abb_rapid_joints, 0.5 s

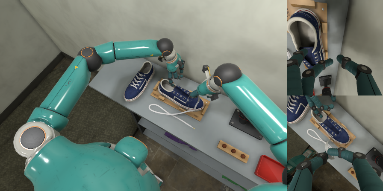R joints 94 57 -72 98 98 -78 107, 491 -106 1025, 11 21 -97, 71 -70 -7, 15, tips 0 -17 146, 12 -8 133, -12 38 146. L joints 91 35 -81 66 -87 60 48, 611 37 922, 23 -27 -93, 97 2 23, 37, tips 0 12 145, 12 -72 147, -12 -12 146. Torso joints 485. Base. Camera 144 -131 1693, 31 31 -90, 54 -84 -10
T_ROB_R: MoveAbsJ [93.8,56.6,-72.0,98.3,98.1,-77.6,107.0], vmax, fine, tool0;
T_ROB_R: g_MoveTo 14.6;
T_ROB_R: Set_thumb [0.0,-16.7,145.7];
T_ROB_R: Set_index [11.5,-7.9,133.1];
T_ROB_R: Set_middle [-11.5,37.9,146.4];
T_ROB_L: MoveAbsJ [90.6,35.4,-80.8,66.3,-87.0,60.2,48.2], vmax, fine, tool0;
T_ROB_L: g_MoveTo 37.1;
T_ROB_L: Set_thumb [0.0,12.3,145.3];
T_ROB_L: Set_index [11.5,-72.2,146.7];
T_ROB_L: Set_middle [-11.5,-11.7,146.3];
Set_torso [485.0];
Set_base [0.0,0.0,0.0];

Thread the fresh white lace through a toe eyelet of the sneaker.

T_ROB_R: MoveAbsJ [94.8,53.3,-73.3,94.3,96.3,-77.9,122.9], vmax, fine, tool0;
T_ROB_R: g_MoveTo 13.2;
T_ROB_R: Set_thumb [0.0,-15.3,145.2];
T_ROB_R: Set_index [11.5,-7.4,133.3];
T_ROB_R: Set_middle [-11.5,38.0,146.7];
T_ROB_L: g_MoveTo 36.6;
T_ROB_L: Set_thumb [0.0,12.1,145.2];
T_ROB_L: Set_index [11.5,-71.6,146.8];
T_ROB_L: Set_middle [-11.5,-11.6,146.4];
